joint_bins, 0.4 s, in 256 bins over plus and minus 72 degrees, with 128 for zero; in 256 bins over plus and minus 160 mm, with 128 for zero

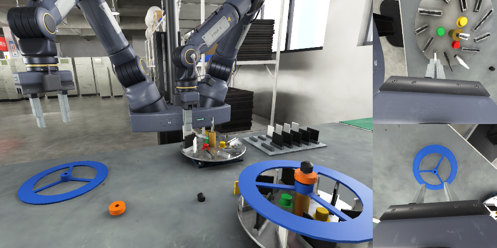R joints 19 17 -7 100 -20 56 -53, 401 -416 172, 0 0 -100, -61 79 0, 46. L joints -20 49 27 108 -47 52 -9, 348 -48 97, 0 0 -100, 100 3 0, 3. Torso joints 526. Base. Camera 976 -228 296, -92 26 -28, 28 96 -3

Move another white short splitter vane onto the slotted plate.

128 128 128 128 128 128 128 108 128 129 128 128 127 127 129 0 128 128 128 128
